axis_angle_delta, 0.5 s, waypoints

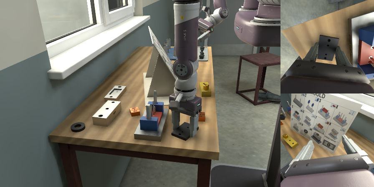R 349 -223 200, 68 59 -44, 73 -62 30, 94. L 319 373 15, 0 0 -100, 90 -44 0, 56. Base. Camera 261 1078 471, 26 -87 -41, -97 -26 -6

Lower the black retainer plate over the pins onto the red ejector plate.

right position: 0.0 0.0 0.0; rotation: -0.80 -0.40 0.45 0.2
left position: -0.1 0.0 3.0; rotation: 0.08 -0.23 0.97 0.6; gripper: 4.5
base: 0.0 0.0 0.0
